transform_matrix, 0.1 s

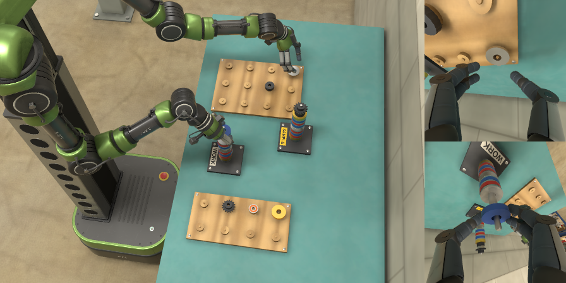R 499 -15 195, 25 41 -88, -70 70 13, 37, tips 0 -27 144, 12 28 146, -12 25 146. L 707 393 57, 41 -26 -88, 34 93 -12, 53, tips 0 36 145, 12 -34 146, -12 -35 147. Base. Camera 672 -815 1604, -13 47 -87, 99 16 -6
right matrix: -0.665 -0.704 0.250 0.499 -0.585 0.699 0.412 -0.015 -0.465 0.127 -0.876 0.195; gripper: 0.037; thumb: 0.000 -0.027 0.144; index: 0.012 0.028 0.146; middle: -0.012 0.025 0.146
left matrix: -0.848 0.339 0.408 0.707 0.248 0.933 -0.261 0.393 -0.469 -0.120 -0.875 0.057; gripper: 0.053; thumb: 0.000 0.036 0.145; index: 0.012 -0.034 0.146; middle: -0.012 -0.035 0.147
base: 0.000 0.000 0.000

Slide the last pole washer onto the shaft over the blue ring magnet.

right matrix: -0.665 -0.704 0.251 0.499 -0.585 0.699 0.412 -0.014 -0.465 0.127 -0.876 0.167; gripper: 0.022; thumb: 0.000 -0.006 0.137; index: 0.012 0.008 0.140; middle: -0.012 0.009 0.141
left matrix: -0.848 0.339 0.408 0.707 0.248 0.933 -0.261 0.393 -0.469 -0.120 -0.875 0.050; gripper: 0.056; thumb: 0.000 0.037 0.146; index: 0.012 -0.036 0.147; middle: -0.012 -0.036 0.147
